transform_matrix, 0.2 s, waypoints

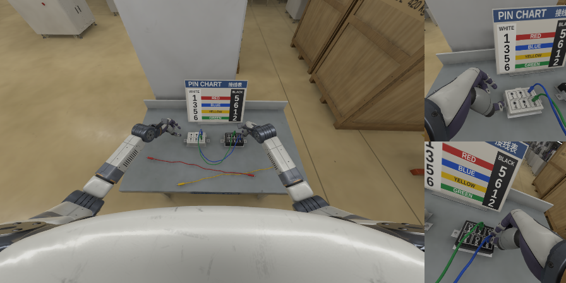R 579 -170 85, 7 28 -96, 98 -18 2, 0, tips 13 38 125, 17 52 126, 6 44 69, -10 41 61, -21 40 55. L 588 188 109, 9 -55 -83, -99 -16 0, 22, tips 15 -21 124, 15 -72 125, 7 -44 74, -10 -40 66, -21 -39 60. Base. Head 0 58. Camera 115 1 750, 53 0 -85, 0 -100 0
right matrix: 0.171 0.983 0.069 0.579 0.943 -0.183 0.279 -0.170 0.287 0.017 -0.958 0.085; gripper: 0.000; thumb: 0.013 0.038 0.125; index: 0.017 0.052 0.126; middle: 0.006 0.044 0.069; ring: -0.010 0.041 0.061; little: -0.021 0.040 0.055
left matrix: 0.133 -0.987 0.091 0.588 -0.818 -0.161 -0.552 0.188 0.559 -0.001 -0.829 0.109; gripper: 0.022; thumb: 0.015 -0.021 0.124; index: 0.015 -0.072 0.125; middle: 0.007 -0.044 0.074; ring: -0.010 -0.040 0.066; little: -0.021 -0.039 0.060
base: 0.000 0.000 0.000
head: 0.001 1.011

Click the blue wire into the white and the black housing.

right matrix: 0.176 0.983 0.050 0.577 0.944 -0.183 0.273 -0.172 0.278 -0.001 -0.961 0.069; thumb: 0.015 0.047 0.123; index: 0.018 0.046 0.124; ring: -0.010 0.040 0.062; little: -0.022 0.040 0.055
left matrix: 0.134 -0.987 0.089 0.591 -0.819 -0.161 -0.551 0.187 0.558 0.001 -0.830 0.107; thumb: 0.015 -0.022 0.124; ring: -0.010 -0.040 0.065; little: -0.021 -0.039 0.059
head: -0.002 1.010
